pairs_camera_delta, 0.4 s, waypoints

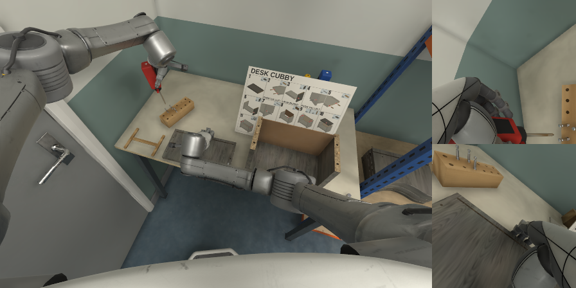R -67 31 903, -1 58 82, 26 -79 56, 104, tips 6 -38 116, 25 137 118, 6 136 119, -12 136 116. L -243 -262 831, -36 56 75, 13 82 -55, 35, tips 14 -24 134, 28 -74 135, 6 -75 136, -11 -74 132. Base. Head -5 56. Camera 1574, 0 -56 -83

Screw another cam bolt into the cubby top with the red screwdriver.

R: position x=+1 y=+2 z=+2 rotation rx=+0.6 ry=+0.1 rz=+0.0 thumb thumb_x=-2 thumb_y=+7 thumb_z=+5 index index_x=+0 index_y=-1 index_z=+1 middle middle_x=+0 middle_y=-1 middle_z=+1 ring ring_x=+0 ring_y=-1 ring_z=+1 | L: position x=+51 y=-12 z=+3 rotation rx=-0.6 ry=+4.9 rz=+15.6 grip=-15 thumb thumb_x=+7 thumb_y=-49 thumb_z=-22 index index_x=-7 index_y=+30 index_z=-12 middle middle_x=+0 middle_y=+17 middle_z=-7 ring ring_x=+1 ring_y=+9 ring_z=-2
